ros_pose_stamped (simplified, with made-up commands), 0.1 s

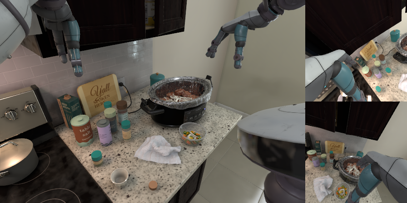R 524 -265 440, 5 25 -97, 98 -17 1, 119, tips 21 -14 152, 30 130 154, 6 130 155. L 656 225 467, 0 0 -100, -100 0 0, 119, tips 21 14 152, 30 -130 154, 6 -130 154. Camera 136 278 620, 73 -45 -51, -52 -85 0
right_pose: {position: {x: 0.5242, y: -0.2651, z: 0.4396}, orientation: {x: -0.760, y: -0.637, z: -0.098, w: 0.079}}
right_gripper: {position: 0.1190}
right_thumb: {thumb_x: 0.0213, thumb_y: -0.0136, thumb_z: 0.1519}
right_index: {index_x: 0.0299, index_y: 0.1296, index_z: 0.1536}
right_middle: {middle_x: 0.0057, middle_y: 0.1303, middle_z: 0.1545}
left_pose: {position: {x: 0.6563, y: 0.2246, z: 0.4666}, orientation: {x: 0.707, y: -0.707, z: 0.000, w: 0.001}}
left_gripper: {position: 0.1190}
left_thumb: {thumb_x: 0.0215, thumb_y: 0.0137, thumb_z: 0.1519}
left_index: {index_x: 0.0299, index_y: -0.1296, index_z: 0.1536}
left_middle: {middle_x: 0.0058, middle_y: -0.1301, middle_z: 0.1545}

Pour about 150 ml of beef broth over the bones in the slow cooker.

right_pose: {position: {x: 0.5232, y: -0.2413, z: 0.4258}, orientation: {x: -0.787, y: -0.572, z: -0.174, w: 0.153}}
right_thumb: {thumb_x: 0.0212, thumb_y: -0.0135, thumb_z: 0.1519}
left_pose: {position: {x: 0.6565, y: 0.2245, z: 0.4671}, orientation: {x: 0.707, y: -0.707, z: 0.000, w: 0.000}}
